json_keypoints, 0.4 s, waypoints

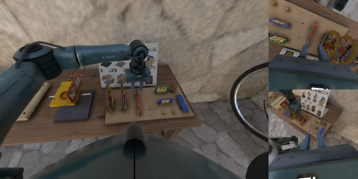R 323 -390 373, 50 59 -64, 77 -64 1, 23. L 461 -14 156, -1 0 -100, -22 98 0, 30. Base. Head 0 48. Camera 108 0 543, 67 0 -74, 0 -100 0
{"right": {"points": [263.1, -460.0, 449.3, 306.6, -376.1, 372.3, 339.2, -403.3, 372.8]}, "left": {"points": [461.7, -13.8, 275.5, 455.2, 10.7, 155.6, 466.1, -38.2, 155.5]}, "base": [0.0, 0.0, 0.000], "head": [0.001, 0.837]}

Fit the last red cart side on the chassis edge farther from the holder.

{"right": {"points": [263.2, -459.9, 449.3, 306.6, -376.0, 372.3, 339.2, -403.2, 372.8]}, "left": {"points": [460.9, -26.2, 223.8, 458.1, -1.0, 103.9, 463.2, -50.8, 103.8]}, "base": [-0.2, -0.1, 0.000]}
